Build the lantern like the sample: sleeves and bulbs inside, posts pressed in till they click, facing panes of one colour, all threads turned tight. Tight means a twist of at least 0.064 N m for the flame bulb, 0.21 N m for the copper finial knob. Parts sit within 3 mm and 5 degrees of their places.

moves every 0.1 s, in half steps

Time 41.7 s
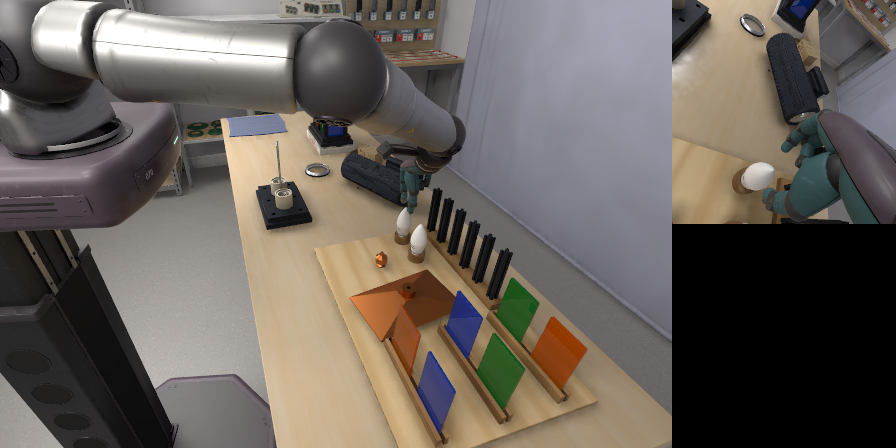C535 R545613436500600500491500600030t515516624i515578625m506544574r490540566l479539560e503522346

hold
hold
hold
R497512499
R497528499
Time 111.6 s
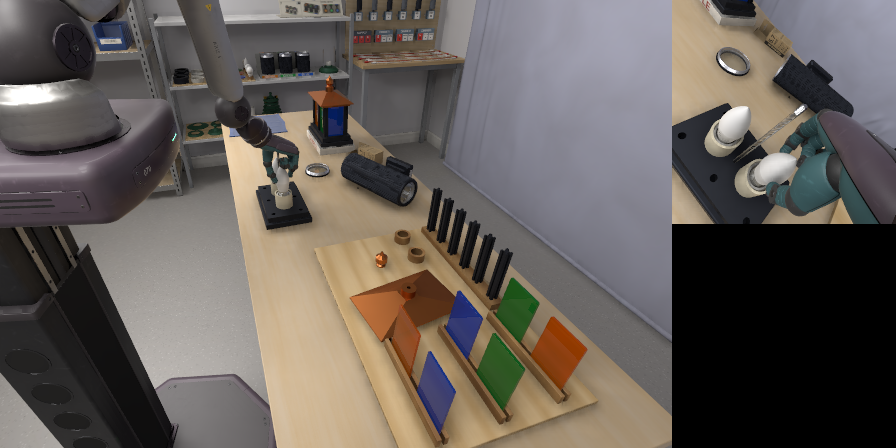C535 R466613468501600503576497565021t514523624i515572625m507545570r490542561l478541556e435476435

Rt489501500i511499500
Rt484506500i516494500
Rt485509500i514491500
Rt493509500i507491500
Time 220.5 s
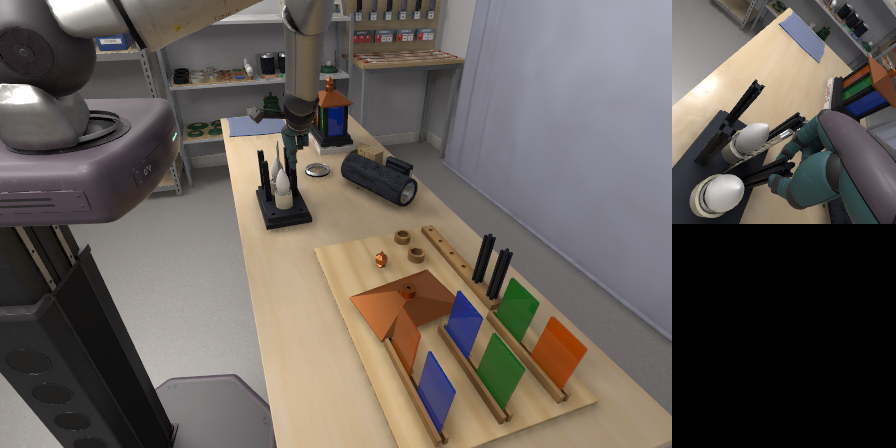C535 R472609481502600502470499595005t515532624i516558626m507545563r490543555l478542550e493493395

Rt500499500i500501500
Rt500498500i500503500
Rt500496500i499504500
Rt500494500i499508500m500500502r500499502l500500502
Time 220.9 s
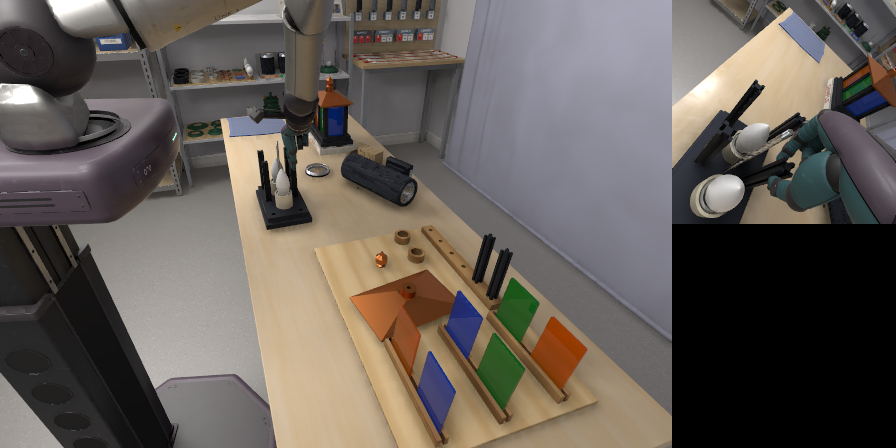C535 R472609481502600502470499595010t515528624i515562626m507545563r490543556l478542551e493493395

Rt500497500i499506500m500499507r500498506l500499503
Rt500501500i500503500m499500506r500499504l501498506
Rt500502500m499500503r500497504l500499503
R499484498m500498504r500498504l501498503
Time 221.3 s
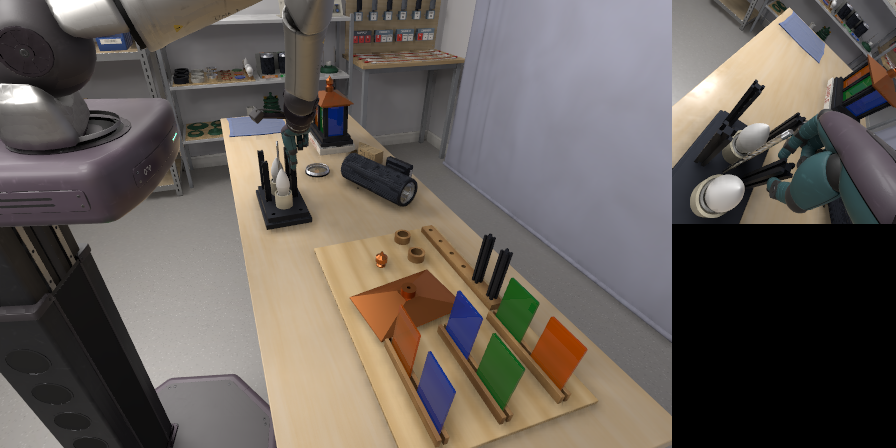C535 R472609481502600502470499595013t515528624i515567626m506544569r490540561l478540556e493493395

R499464498m500499504l501499503
R494450508498500501500m500500505
R489446523497500503500m500500502r500500502
R488464527m500501502l500500501
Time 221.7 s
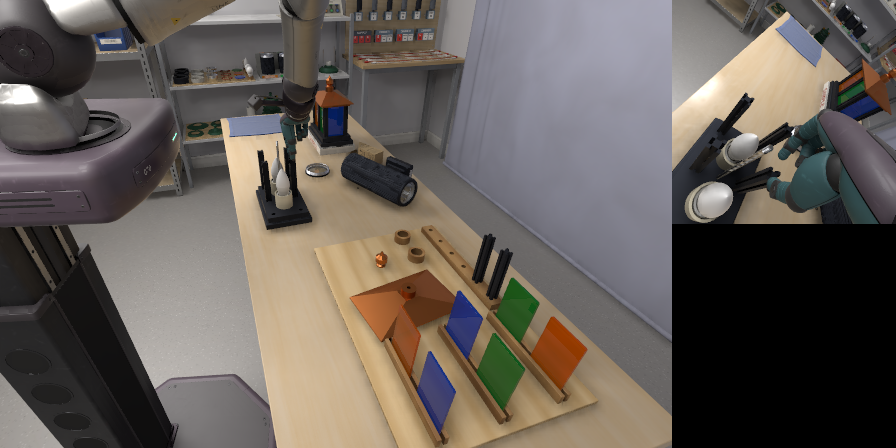C535 R471603482501600501470499595012t515528624i515566626m506543573r490539564l479539558e492489394

R491486522497500503500r500501501l500500501
R495508510r500501501
R495520504
R497526499
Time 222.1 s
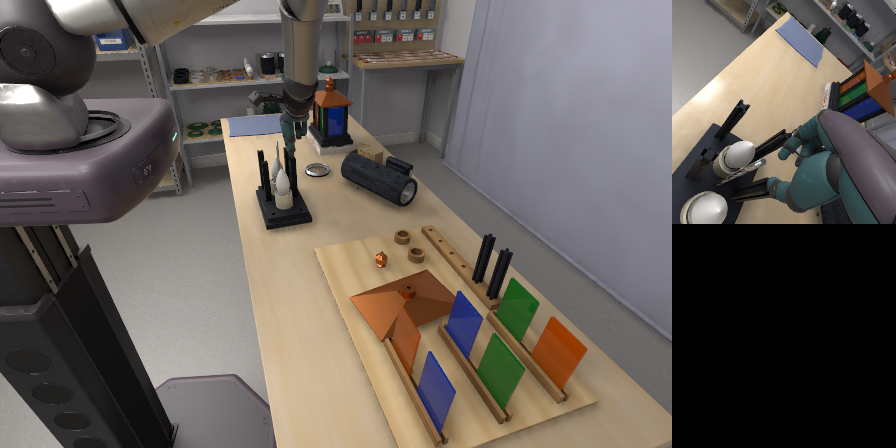C535 R470602485500600500470500595011t515529624i515566626m506544574r490540566l479539559e491490396

R497528499
R499532496
Rt499498501
hold
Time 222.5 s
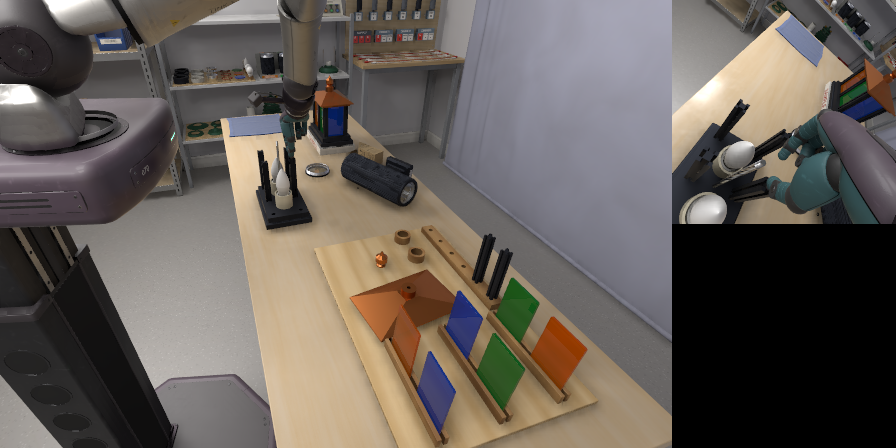C535 R470603486500600499470501595012t516528624i515566626m506544574r490540566l479539559e491490398

hold
R500508494
R502484493503500501500t498497502i500501500
R517448488504506501500
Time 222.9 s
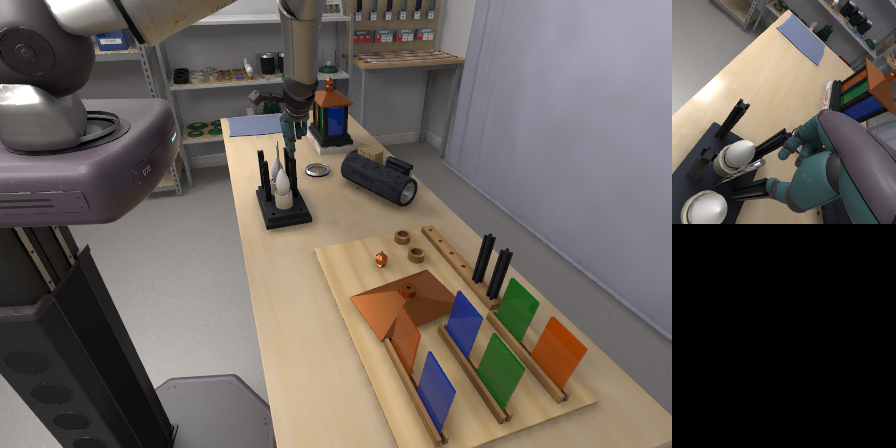C535 R470603485500600498470502595013t516527625i515566626m506544574r490540566l479539559e491490397

R536416483504512501500t498497501
R569418468502522499500t500500499
R599444455500530500500t501501499
R621474447500536500500
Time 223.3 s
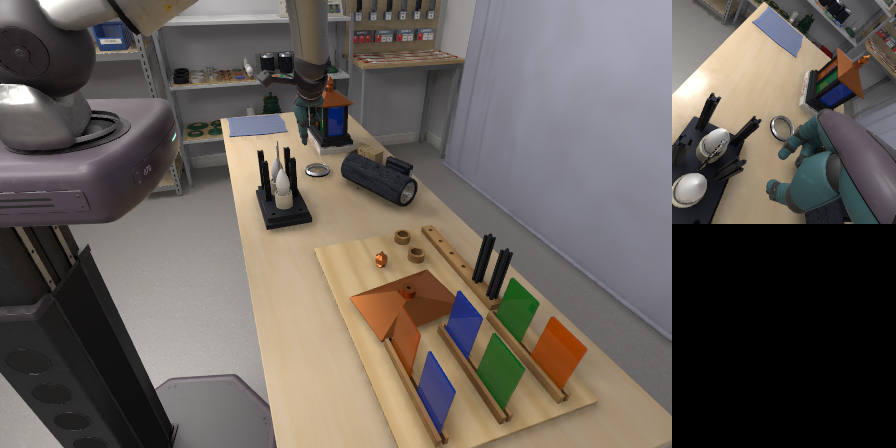C535 R483590480500600500483500599015t515526625i515567626m506544575r490540566l479539559e491481389

R630490442500540500500
R631498438500542500500
R628500435500542500500
R624500431500544500500
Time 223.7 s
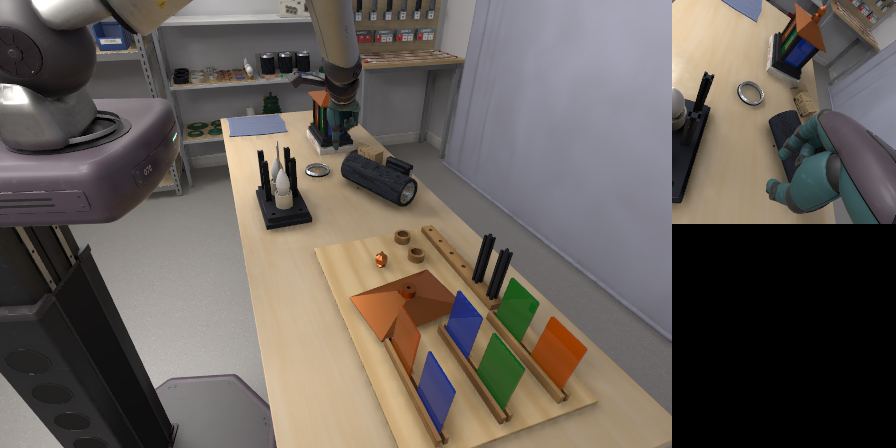C535 R505590470499600500507500600015t515526625i515567626m506544575r490540566l479539559e493479379

R622500426500544500500
R621498422501544497500
R620498418501544497500
R617498415499544498500
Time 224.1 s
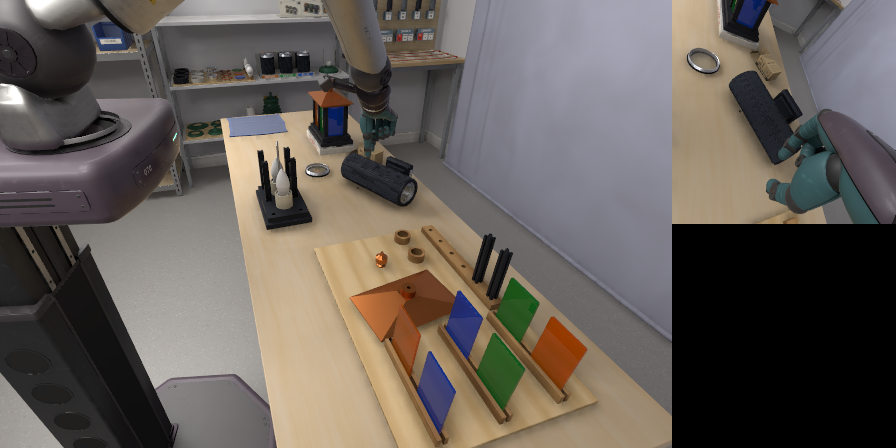C535 R526590458500600500533500595015t515526625i515567626m506544575r490540566l479539559e493477373

R613500412500544500500
R610500407500546500500
R608500401500546500500
R602500397499546498500
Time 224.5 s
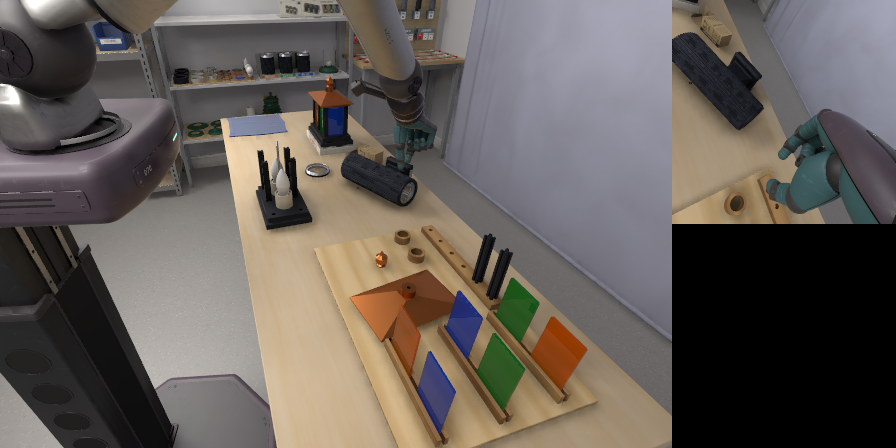C535 R545590442499600500556500583015t515526625i515567626m506544575r490540566l479539559e493477368

R599500394499546498500
R594498393499546498500
R593498389499546498500
R587498385500546500500
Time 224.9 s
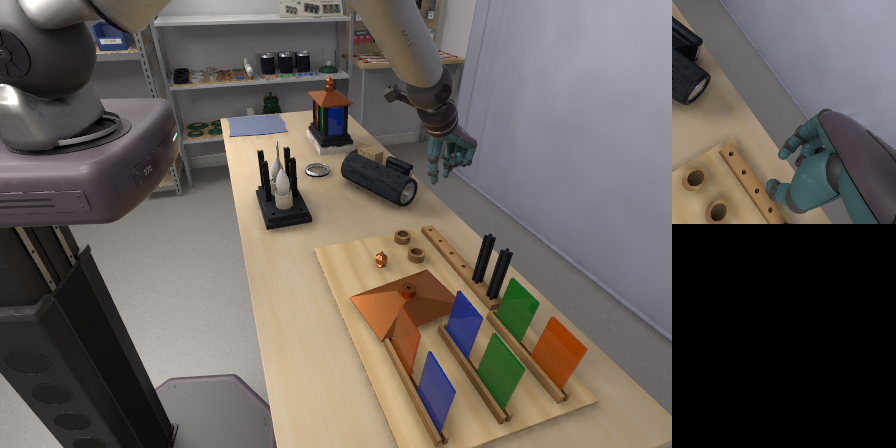C535 R561591424500600500576500564015t515526625i515567626m506544575r490540566l479539559e493476366

R583500380500546500500
R578502378500546500500
R570510378499546498500
R558534393499540498500
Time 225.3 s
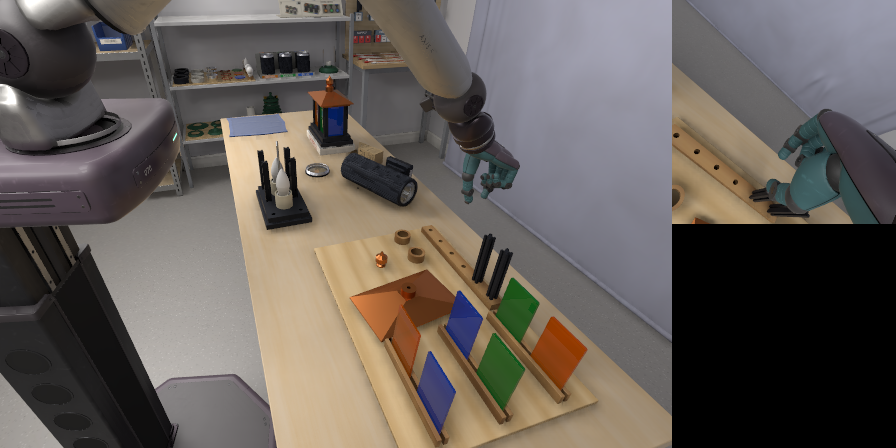C535 R574592404500600500591500542015t515526625i515567626m506544575r490540566l479539559e494477364

R544558413499532498500
R527566444
R515558469500510500500
R504536488
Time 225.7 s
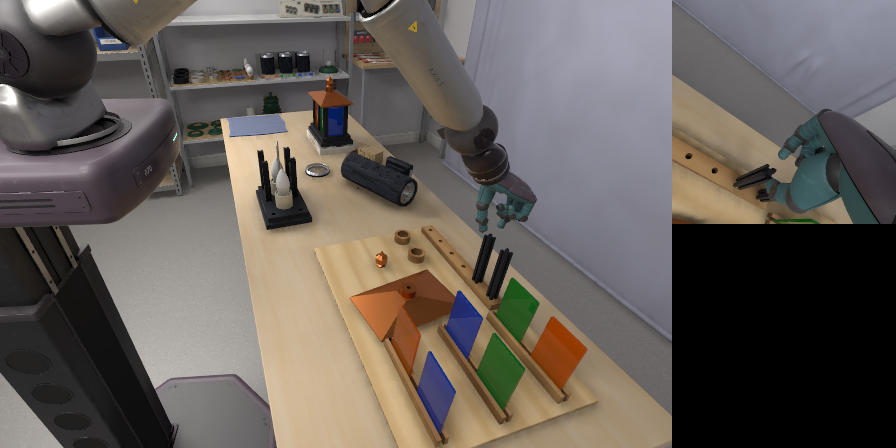C535 R580602395500600501595500531015t515526625i515567626m506544575r490540566l479539559e497484364

hold
hold
hold
R497516499499500498500
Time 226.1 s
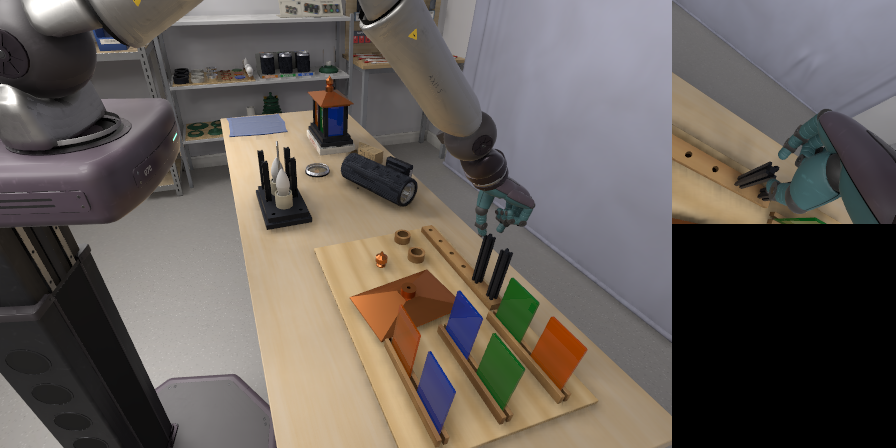C535 R579603395500600501595500531015t515526625i515567626m506544575r490540566l479539559e498486364

R498534501
R498546501
R498544501
R498530501
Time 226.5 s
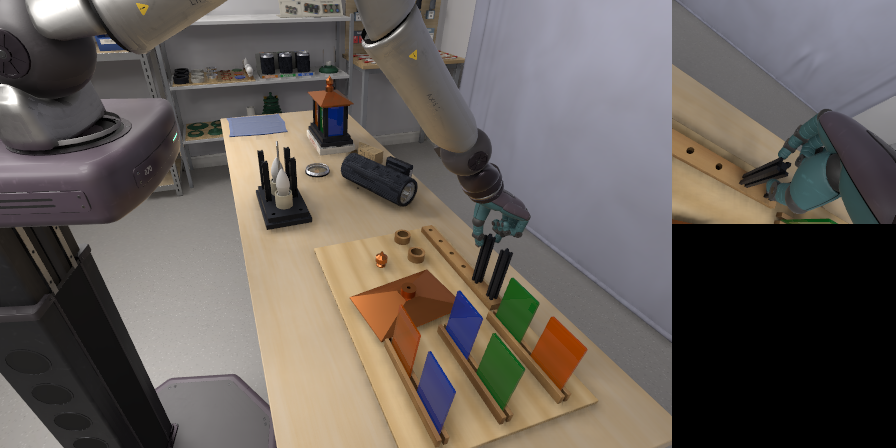C535 R579611395500600500595500531015t515526625i515567626m506544575r490540566l479539559e500491365

R498514501499498498500
hold
R497500499t500506500i500494500
hold
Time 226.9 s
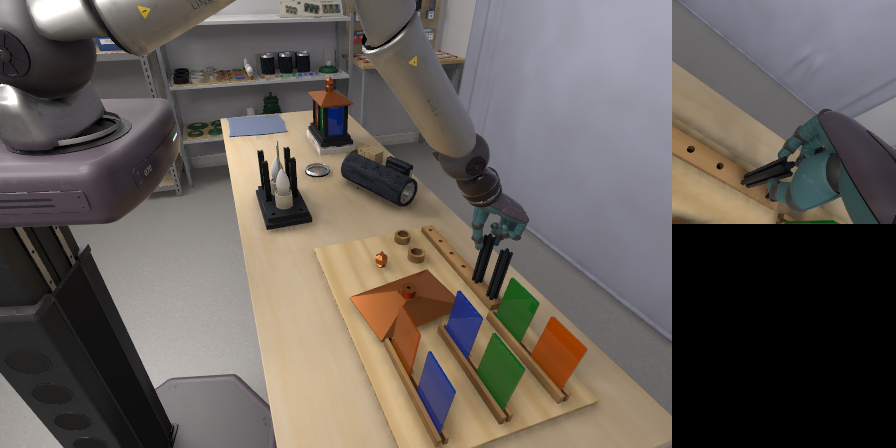C535 R580612395501600500595499532010t515529625i515564626m506544575r490540566l479539559e500492365

Ri500493500
Rt500505500i501493500
Rt500505500i501493500
Rt500502499i500496499
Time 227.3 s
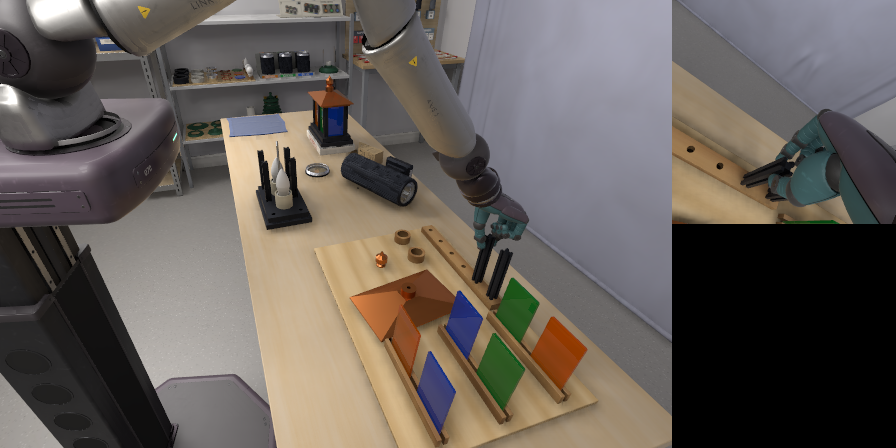C535 R580612395501600500595499532004t515532625i516559627m506544575r490540566l479539559e500492365

Rt501506498i501492497m500500498r500500499l500501499
Rt501509497i501491496m500500497r500500497l501500497
Rt501511497i502491497m500500497l501500497
Rm500500497r500500497l501500497
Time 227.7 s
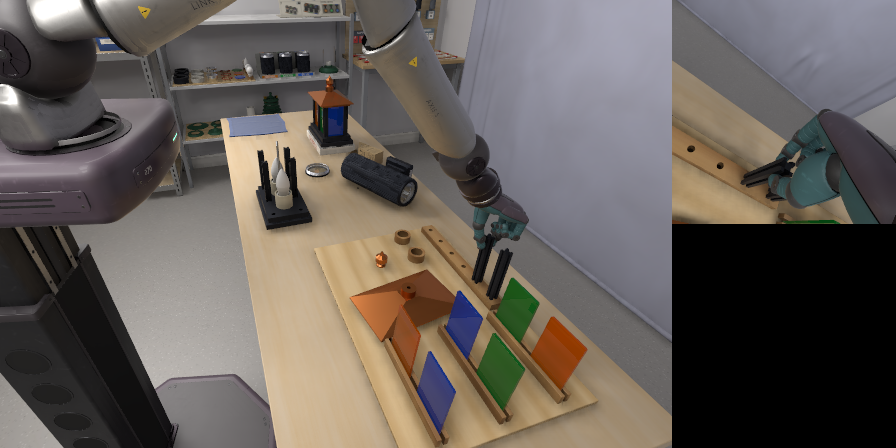C535 R580612395501600500595499532004t515532624i516558626m506544572r490540563l479539556e500492365

Rm500500497r500500497l500500498
Ri501490497m500500497r500500497l500500498
Rm500500497r500500497l500501498
Rm500500497r500500497l501501498
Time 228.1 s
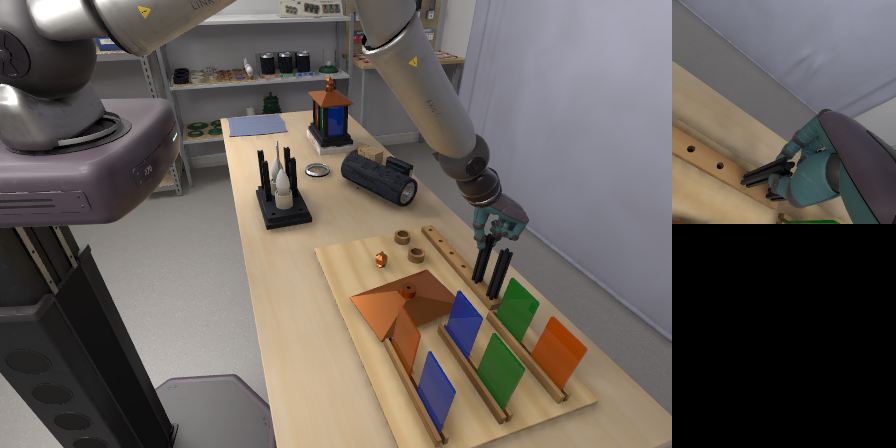C535 R580612395501600500595499532004t515533624i516558626m507544568r490540559l479540554e500492365

Rm500500497l500501498
R497486499
R497466499m500500497r499501498l500501499
R489438504500498500500
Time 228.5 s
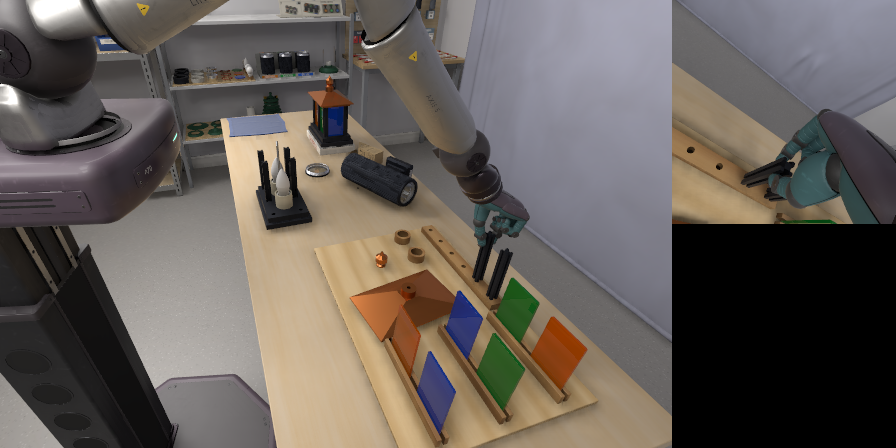C535 R579609395501600500595499532004t515533624i516558626m507544564r490541557l479541552e500491365

R472412512500492500500
R445410525500480500500m500501499r500502499l500501499
R414426540500468500500
R389452553500460500500
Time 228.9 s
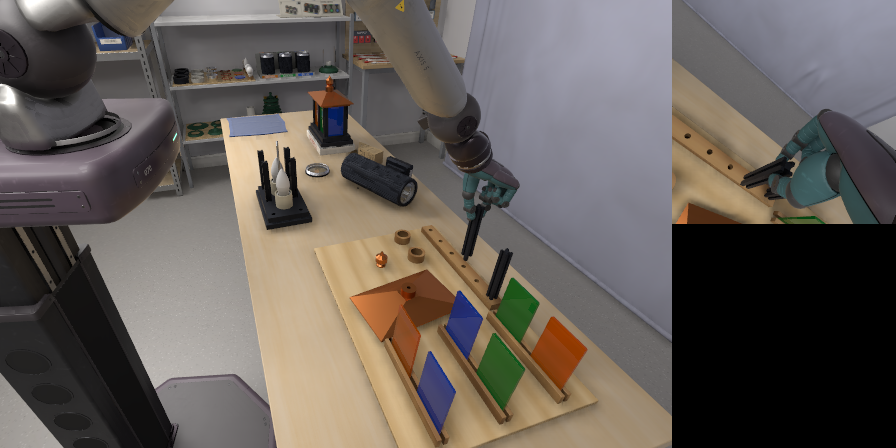C535 R570596400501600500590499543004t515533624i516558626m507545563r490542556l478542551e495478362

R377470562501456502500
R372478564501454502500
R372482564501454502500
R372484564500452500500
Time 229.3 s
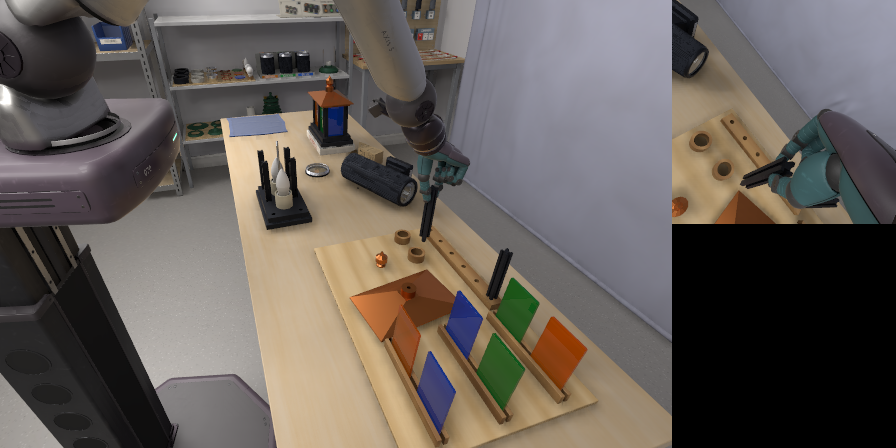C535 R549592411501600500576500565004t515533624i516558626m507545563r490543556l478542551e490470356

R372484564500452500500
R372484564501452502500
R372484564501454502500
R372484564501454502500
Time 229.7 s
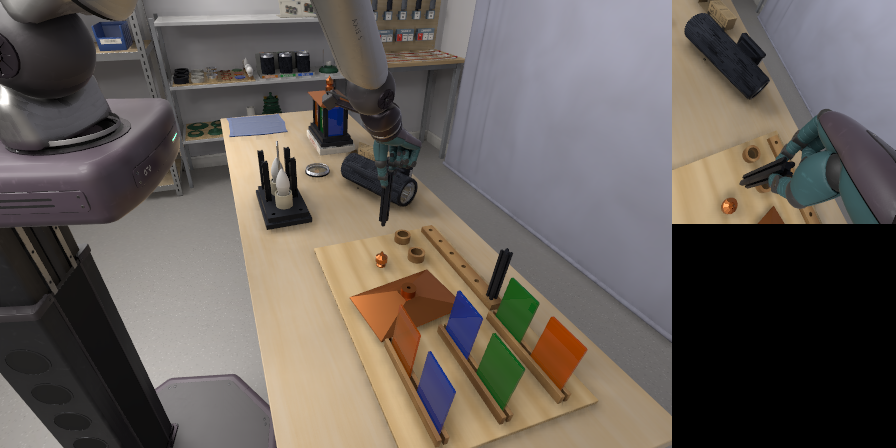C535 R530590421501600500558500581004t515533624i516558626m507545563r490543556l478542551e487466354

R372484564500454500500
R370484564500454500500
R369484562501454502500
R372484564501452502500
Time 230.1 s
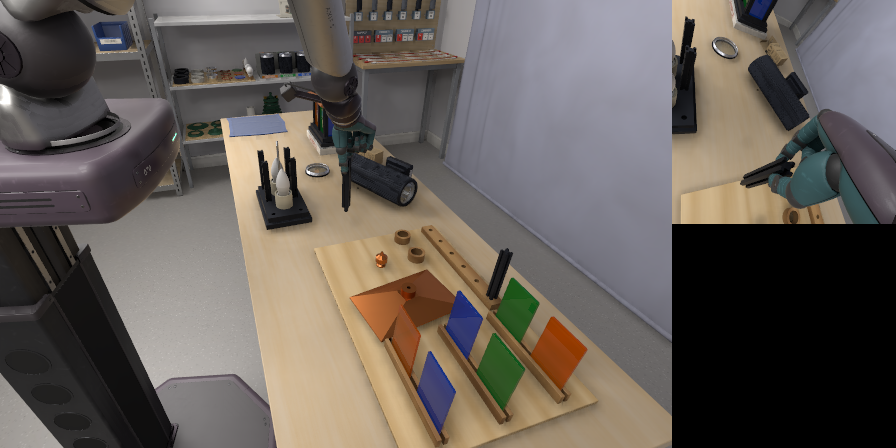C535 R506587433501600500531500595004t515533624i516558626m507545563r490543556l478542551e485464357

R373484561501452502500
R371484562500452500500
R372484564500454500500
R370484564500454500500
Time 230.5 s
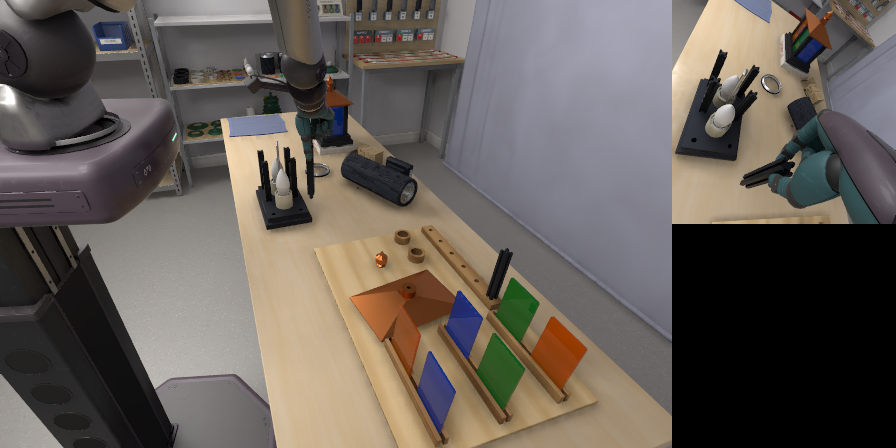C535 R485585444501600500504500600004t515533624i516558626m507545563r490543556l478542551e484462362

R372486564501454502500
R377502560501456502500
R389532553500460500500
R413566541500470500500
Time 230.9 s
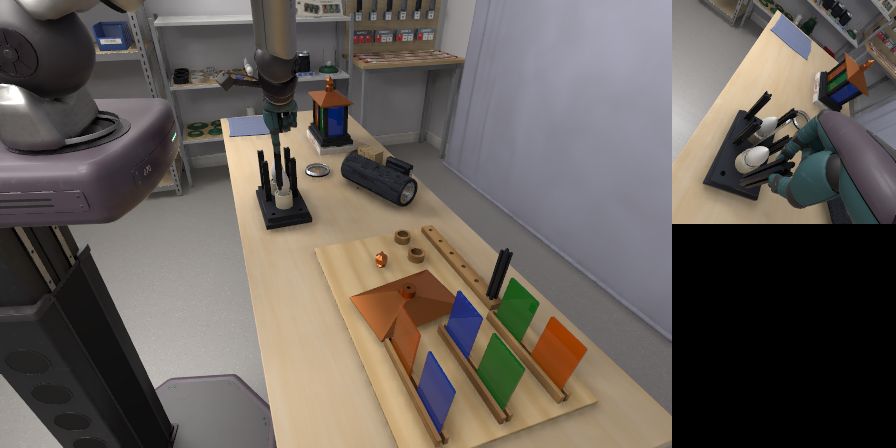C535 R465587454501600500479500598004t515533624i516558626m507545563r490543556l478542551e484464374

R445594525500480500500
R474598509
R491582499
R497554497
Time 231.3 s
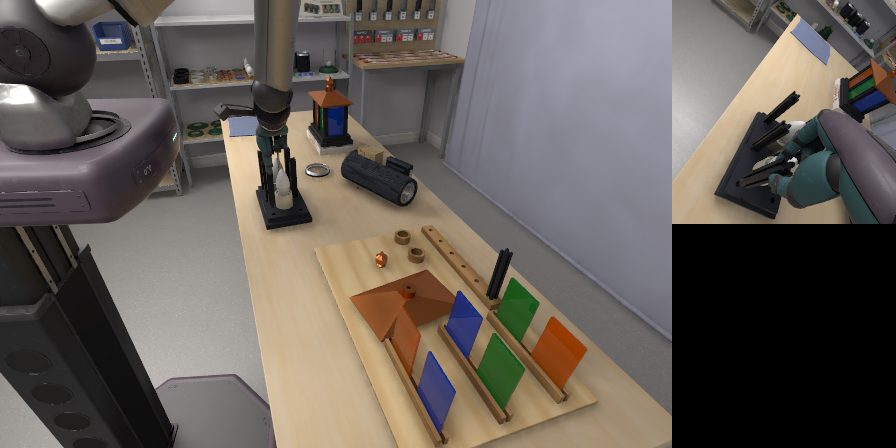C535 R460602457500600499473501596004t515533624i516558626m507545563r490543556l478542551e488474387

hold
hold
hold
R499500496
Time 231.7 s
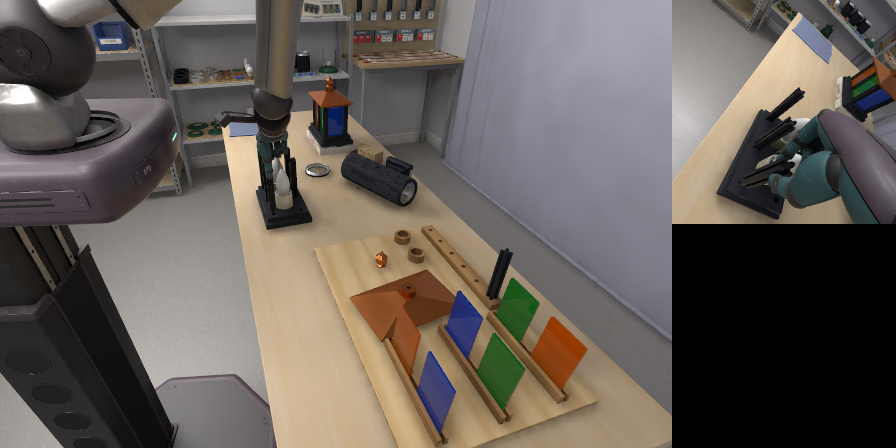C535 R460604457501600500473500596004t515533624i516558626m507545563r490543556l478542551e488477389

hold
hold
R499502498503498501500
R499508498503496501500
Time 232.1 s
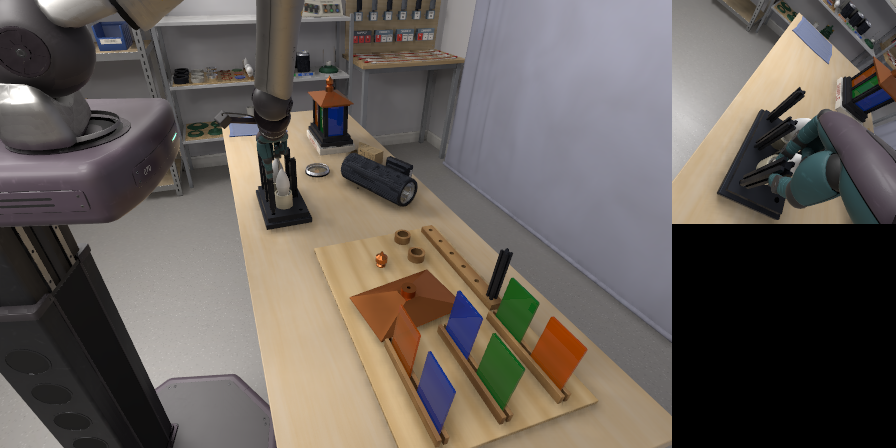C535 R460605456500600500472500596004t515533624i516558626m507545563r490543556l478542551e489477389

R501512497503496501500
R499512498503496501500t502510497
R497512497
R497512497
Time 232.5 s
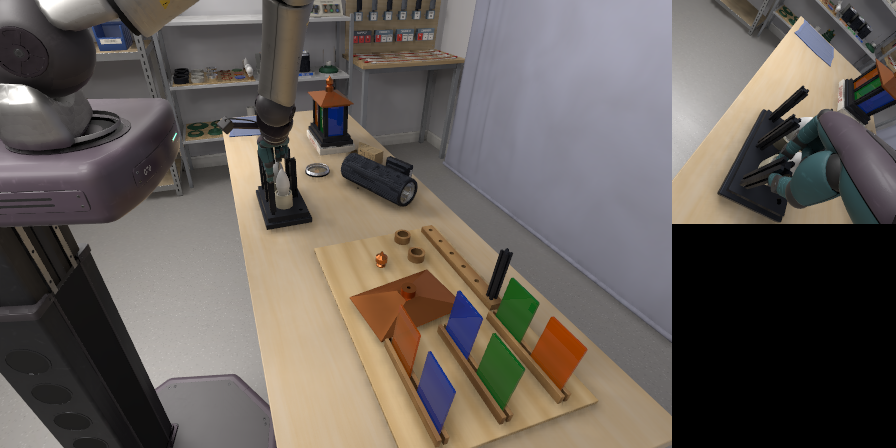C535 R460607456499600501470499596004t516533624i516558626m507545563r490543556l478542551e491481387

R499512498
R497514499
R497514499
R499512498
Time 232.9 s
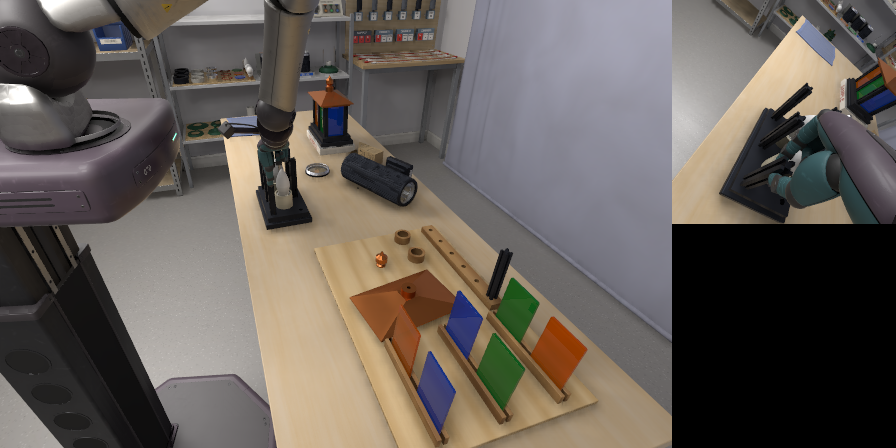C535 R460610457499600502470498595004t516533624i516558626m507545563r490543556l478542551e492483388

R497498499
R499496496
hold
hold
hold
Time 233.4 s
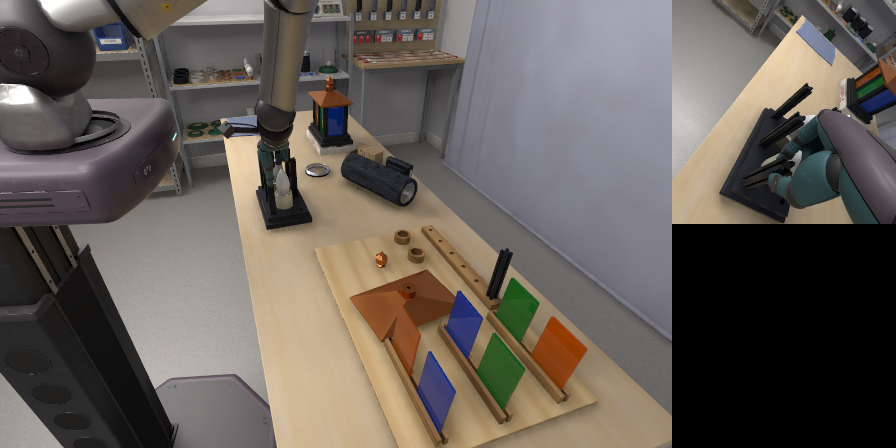C535 R460609456499600501470498595004t516533624i516558626m507545563r490543556l478542551e492483388

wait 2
R499500498500496500500
R499500498500494500500
R499498498500494500500
Rt500507498i501492497
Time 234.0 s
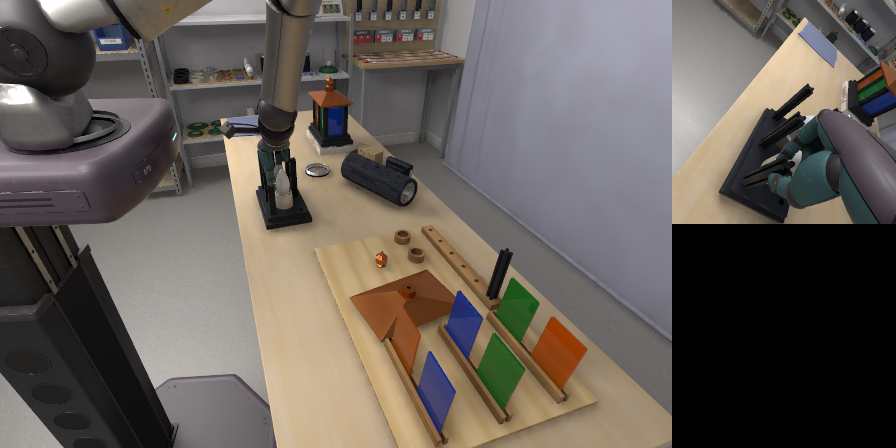C535 R460609456499600501468499595004t516533624i516558626m507545563r490543556l478542551e493484387

R497500499t500502499i500497499
Rt500499500i500501500
Rt500497500i499503500
Rt500496500i499505500
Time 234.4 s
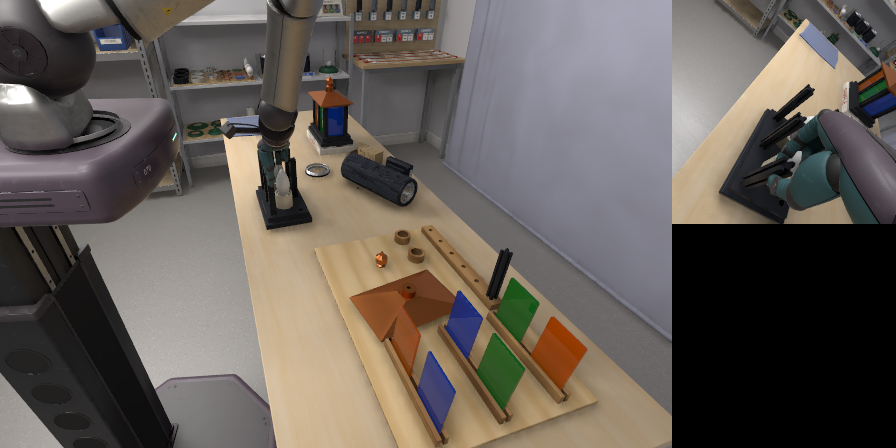C535 R460609456499600501467499595008t516530624i515560626m507545563r490543556l478542551e493485387

Rt500494500i499508499m500498503r500500503l500498504
Rt500498500i500505500m500499504r500499504l500499503
Rm500499507r500498507l501498505
R499494496m500500504r500499504l500500503
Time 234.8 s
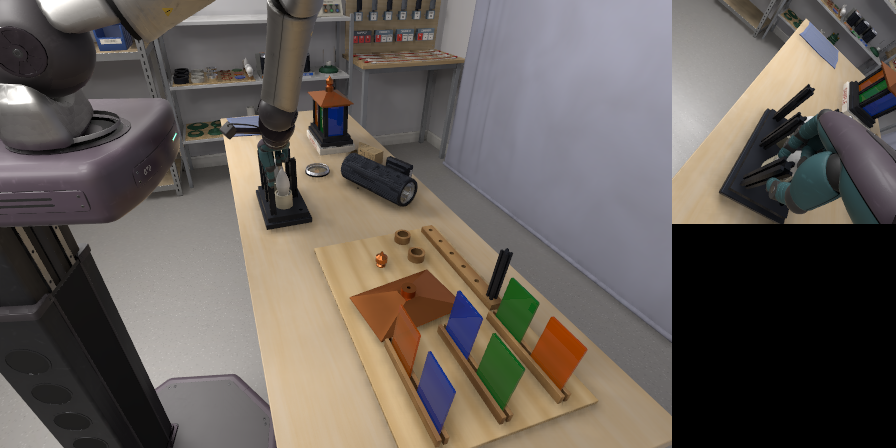C535 R460610456499600501467499595013t516527624i515567626m507544569r490541562l478540555e493485387

R499478496r500501503l500500503
R498458501m499500502r500500502l500500502
R493446515499500498500r500499503
R488448527m500500502
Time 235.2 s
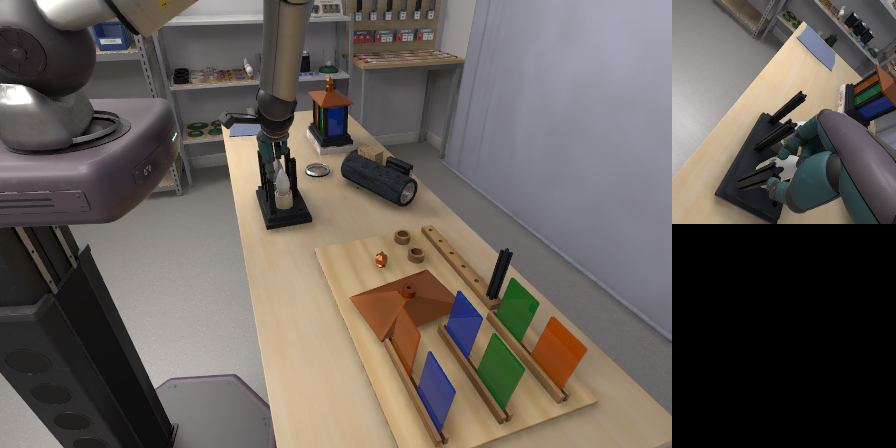C535 R460604457500600501467499595013t516527624i515567626m506543571r490541564l478540558e492481385

R486470528497500499500m500500502l501500501
R490494520m500500502
R495512510m500500502
R497522503m500500502l500499501
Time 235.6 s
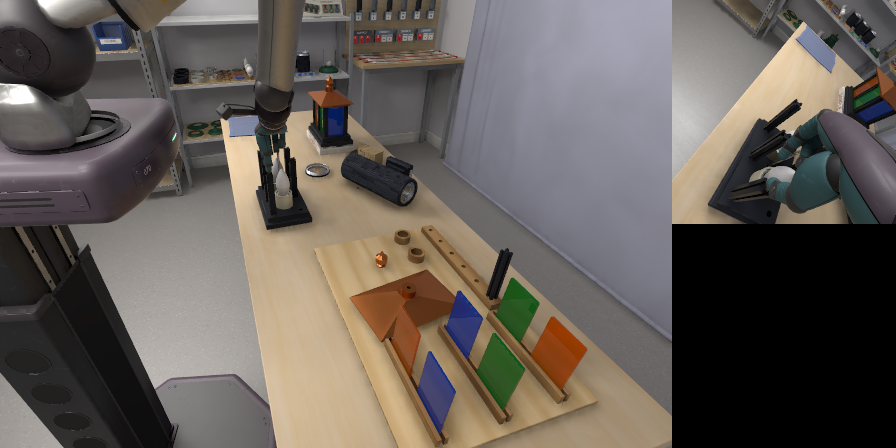C535 R458602461500600500467500595012t516527624i515567626m506543573r490540566l479540559e489478389

R497526499
R499530496t499500500
R499532496
R499530496t499500501
